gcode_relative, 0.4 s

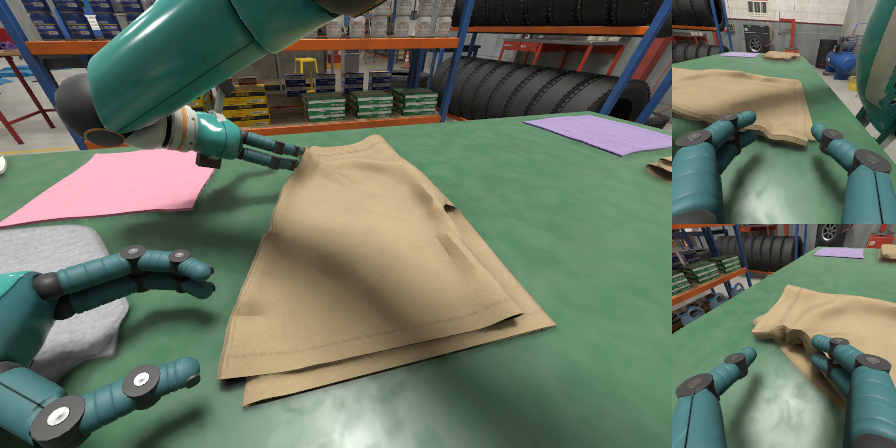R 561 -290 872, -2 -90 -43, -100 1 1, 60, tips 0 -39 146, 12 38 147, -12 38 147. L 331 -52 869, -46 -86 -22, -88 47 0, 60, tips 0 39 146, 12 -38 146, -12 -38 147. Base. Head -43 37. Camera 171 -59 1045, 58 -54 -60, -68 -73 0

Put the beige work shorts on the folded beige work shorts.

T1 G91 G1 X-3.9 Y13.0 Z8.4 A1.1 B0.1 C0.9 S60.9
T2 G91 G1 X7.0 Y12.7 Z6.0 A0.0 B0.0 C0.0 S60.6
